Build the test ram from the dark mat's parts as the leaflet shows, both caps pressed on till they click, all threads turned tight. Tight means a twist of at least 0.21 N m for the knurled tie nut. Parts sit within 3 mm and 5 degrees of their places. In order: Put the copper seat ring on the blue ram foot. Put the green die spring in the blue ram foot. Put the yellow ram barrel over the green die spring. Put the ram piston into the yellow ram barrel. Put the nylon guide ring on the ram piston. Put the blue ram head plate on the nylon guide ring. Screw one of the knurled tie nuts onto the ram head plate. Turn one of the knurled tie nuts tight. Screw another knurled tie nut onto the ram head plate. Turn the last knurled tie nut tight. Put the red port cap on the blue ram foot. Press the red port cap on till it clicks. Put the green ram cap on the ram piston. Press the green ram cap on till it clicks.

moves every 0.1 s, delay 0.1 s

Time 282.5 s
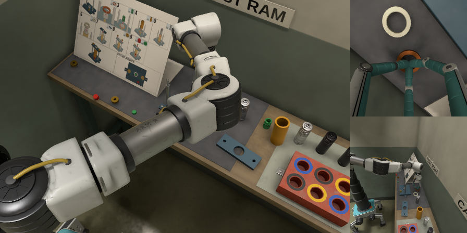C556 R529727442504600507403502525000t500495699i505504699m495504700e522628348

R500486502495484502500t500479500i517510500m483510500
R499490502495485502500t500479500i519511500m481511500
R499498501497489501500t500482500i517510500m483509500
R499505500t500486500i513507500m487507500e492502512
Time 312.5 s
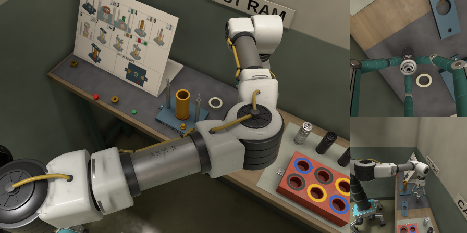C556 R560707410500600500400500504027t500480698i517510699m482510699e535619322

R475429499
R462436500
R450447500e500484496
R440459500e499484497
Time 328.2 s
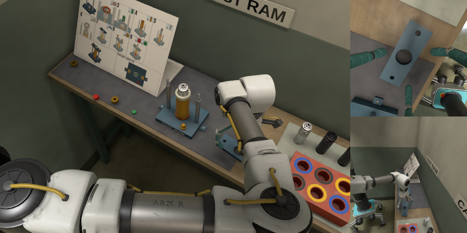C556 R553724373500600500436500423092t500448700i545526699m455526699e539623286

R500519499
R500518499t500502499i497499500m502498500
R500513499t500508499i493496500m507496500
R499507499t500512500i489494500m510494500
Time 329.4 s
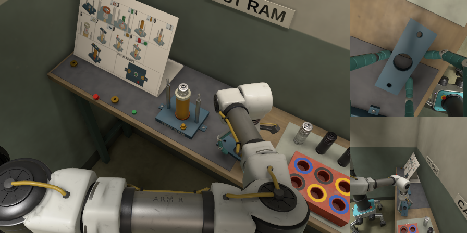C556 R553732373500600500436500423064t500456699i533519699m472518700e539625288

Rt500522496i479485494m523484492
Rt500524496i485484495m518483494
Rt500523496i491483496m509483496
Ri493482496m507482496
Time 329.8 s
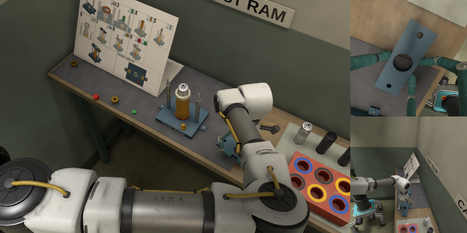C556 R553732373500600500436500423048t500458699i518517697m483517697e539625288

R499492500i494481496m506481496
R499481500m505480496
R499464500i495481496
R498445500m504481497
R498432499i485487495m513488495
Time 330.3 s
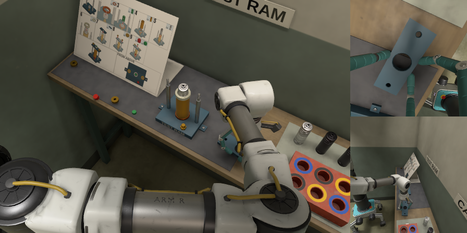C556 R553728373500600500436500423048t500456699i519515698m483515697e539624287

R497426500
R493427504500499500500
R486430509i491485495m511485495
R477436516500498500500
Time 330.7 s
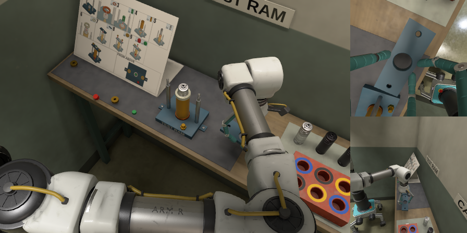C556 R553706373500600500436500423045t500457699i514516697m486516697e539622283

R467444523500497500500i493484495m508484495e501488521
R457456530500496500500e501486528
R450468536500496499500e501486535
R446479539500496500500i493484496m507483496e500488540
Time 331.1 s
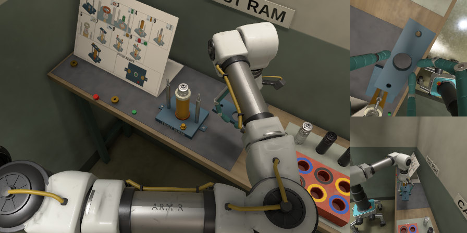C556 R544688380500600500438500421044t500457699i514516697m486516697e539618288

R445485540500496500500e498488543
R444488540500495500500i494483496
R444490540501495500500
R446492538501495500500m507482495
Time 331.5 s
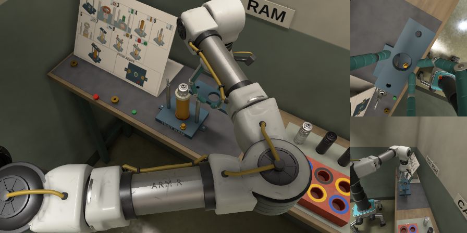C556 R527683393500600500442500419044t500457699i514515697m486516697e538614302

R450496535501496500500
R460502528
R473508518i495483496m506482496
R486509508501499500500
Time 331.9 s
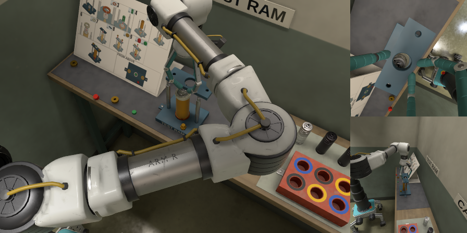C556 R510682405500600500446500416044t500456699i514515697m486515697e535611317

R494506502
hold
Ri496482496m505482495
hold
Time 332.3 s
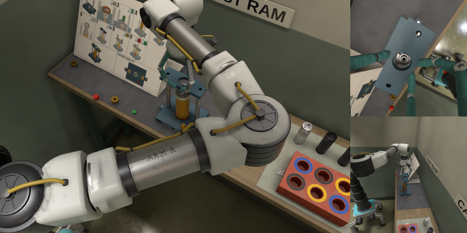C556 R507686408500600500447500415044t500456699i514515697m486515697e535612320

hold
R498497498
R497497497500501498500i497483496m503482496
R496499497499502498500
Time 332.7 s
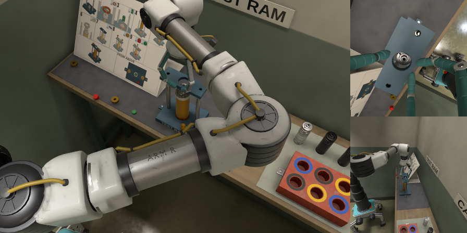C556 R507686408500600500447500415044t500456699i515514697m486515697e535612320

R496501497
R496502498
R497503498
R498503499i498483497m502482496e500499500
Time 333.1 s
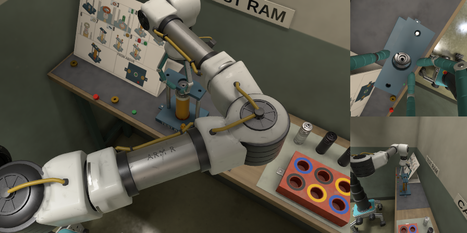C556 R506687407501600499446500416044t500455699i515514697m486514697e535612320

R498504499
R499504499
R498504499
R499504499i499483497m502481496
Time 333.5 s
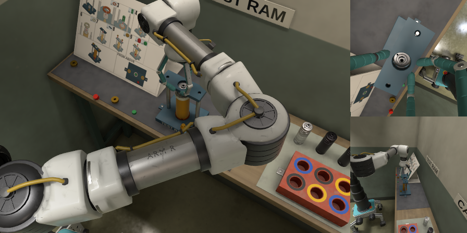C556 R506689407501600499446500416044t500455699i515514697m485514697e535612321

R498503499
R498503499
R498503499
R498504499
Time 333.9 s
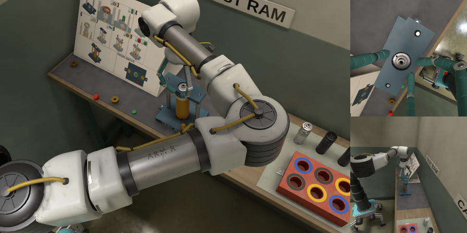C556 R506691407501600499446500416044t500455699i515514697m485514697e535613321

R499504499
R498504499
R498503500
R498503500
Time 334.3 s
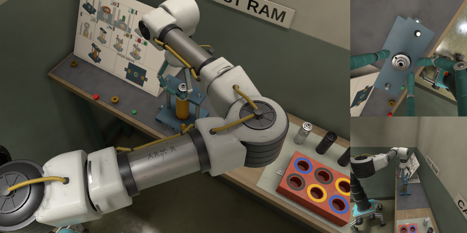C556 R506694407501600499446500416044t500455699i515514697m485514697e535614321

R498503500
R499504499
R499504499
R499505499
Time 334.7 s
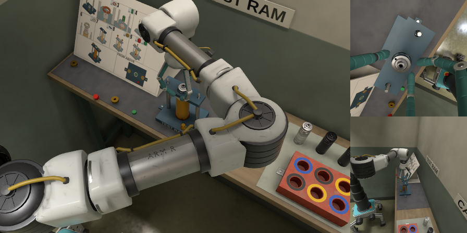C556 R506695407501600499446500416044t500455699i515514697m485514697e535615321

R499497499i500483497m502482497
hold
hold
hold
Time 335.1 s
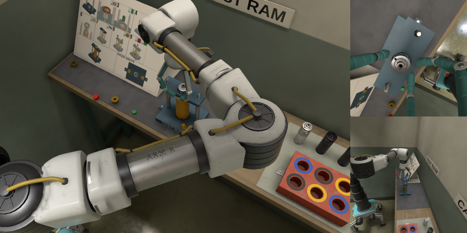C556 R506695407501600500446500416044t500455699i515513697m485514697e535615321

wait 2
R498499499t500513498i499494499m502493498
Rt500499500i500499500m501500500
Ri501500500m499500500
Rt500499500i502500500m498500500
Rt500499500i503501500m497500500
Rt500498500i503501500m497501500
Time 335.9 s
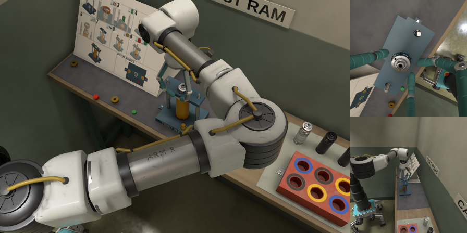C556 R506695407501600499445500416048t500452699i516515697m485515697e535615321

Rt500492500i516506501m484506501
Rt500488500i525510502m471511502
Rt500492500i522509502m477509502
Rt500498500
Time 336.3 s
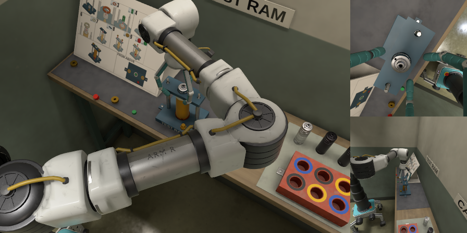C556 R506696407501600499446500416083t500442699i536522699m463523699e535615321

Rt500503500
Rt500504500i502500500m499500500
Rt500505500
Rt500504500
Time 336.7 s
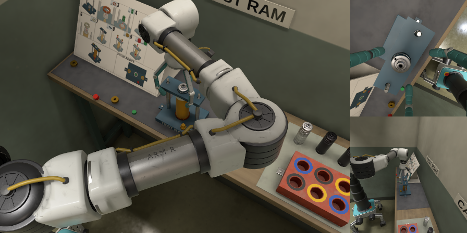C556 R506696407501600499446500416091t500444699i543525699m457526699e535615321

Rt500504500
Rt500503500
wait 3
R498487500
R495476501500499500500
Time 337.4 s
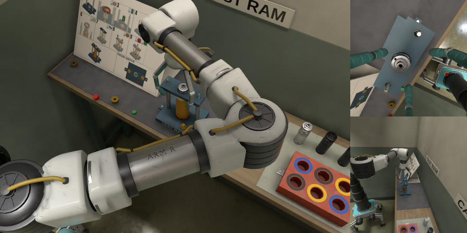C556 R506696407501600499446500416088t500449699i543525699m457526699e535615321

R482467506500496500500
R467469510500492500500
R452485516500488500500e489492530
R445504519500486500500t500503500i497499500m502498500e486496536
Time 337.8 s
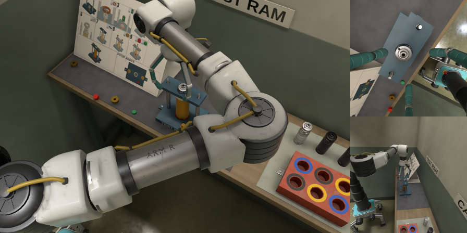C556 R502687408501600500449500414088t500449699i543525699m457526699e534612323

R442521520500485500500t500508500i493496500m507495500
R442530520500485500500t500512500i490494500m510494500
R442533519500485500500t500512500i490494500m510494500
R442534519500485501500t500512500i490494500m510494500
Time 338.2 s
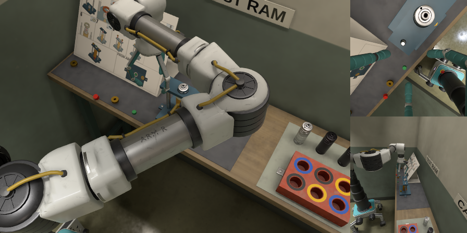C556 R484691415502600499463500407073t500457699i537522699m463521699e528612336

R443534519500485501500t500511500i490494500m510494500e477515540
R443535519501486501500t500503500i496498500m504498500
R444537519501486501500t500509498i489493498m512494498
R446539518501487501500t500502500i498499500m502499500
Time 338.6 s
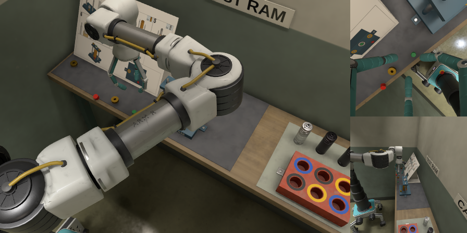C556 R465703421501600499480499402047t500471699i526515699m474515699e520617351

R454539516501488501500t500506499i493496499m507496499e472521532
R463539512500490500500t500498501i503502501m497501501
R476534507m498501501
R487527503501497500500
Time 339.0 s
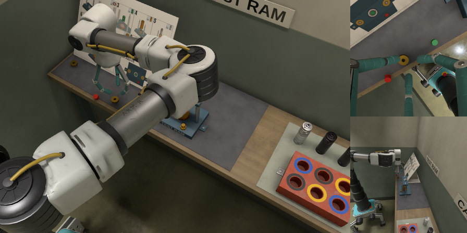C556 R449716427500600499494499400035t500475699i520512698m480512698e510623362

R495516501
hold
hold
hold
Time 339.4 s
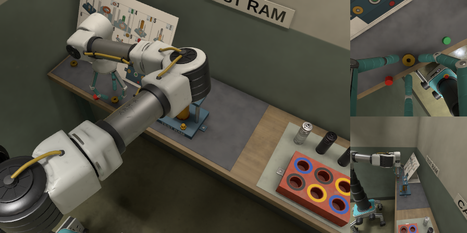C556 R446724428500600500497500400041t500473699i524514699m477513699e508628364

R498499499
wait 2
R499506499
R499513499
R499518499
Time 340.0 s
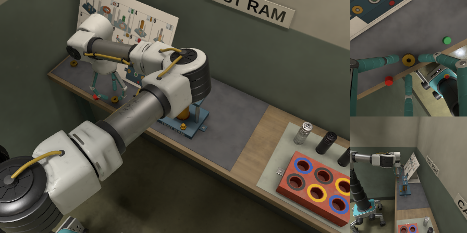C556 R446724428500600500496500400041t500473699i524514699m477513699e508628364

R499516500t500502500i498499500m502499500
R499512499t500505500i494496500m504498500
R499507499i492495500
R499503499500500500500t500505500i497498500m504498500
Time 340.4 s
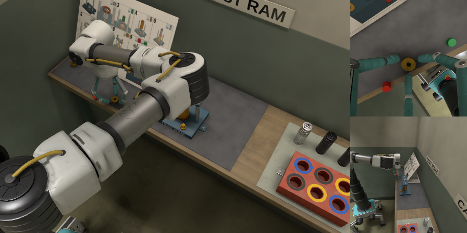C556 R446730428500600500497500400037t500475699i522512699m478512699e507631365

R499500500t500504500i497499500m504497500
Rt500502499i498499499m503498499
Rt500506498i491495497m508495497
Rt500501500i499500500m501499500
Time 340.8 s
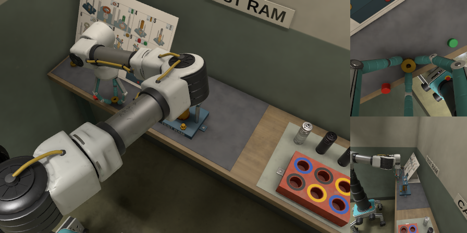C556 R446731428500600500497500400026t500480699i517510699m483510699e507632365

Rt500505500i495497499m506497499
R499492499t500508498i490494497m511494497
R499481499t500510497i487492496m514492495
R502465498e506479497
